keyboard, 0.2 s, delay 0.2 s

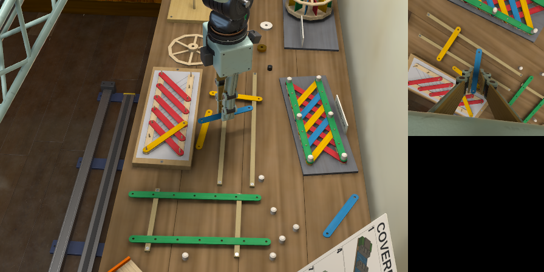R 51 987 1024, 1 100 1, 33 1 -94, 17. Camera 1079, 0 73 69, 100 0 0

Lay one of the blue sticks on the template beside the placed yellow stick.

> a44 f1 w5 q7 x2
